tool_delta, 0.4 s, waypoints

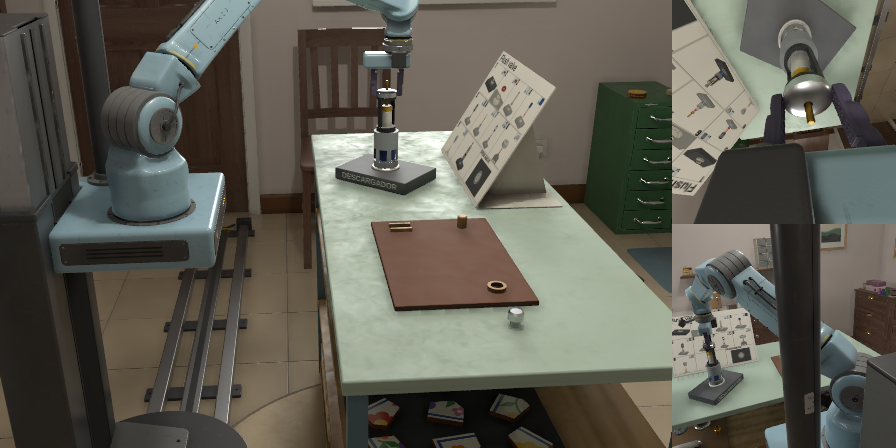R 136 394 1723, 0 100 0, -100 0 -1, 47. Base. Camera 612, 0 39 92, 100 1 0

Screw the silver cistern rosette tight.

R502500501500500511494 B500500500
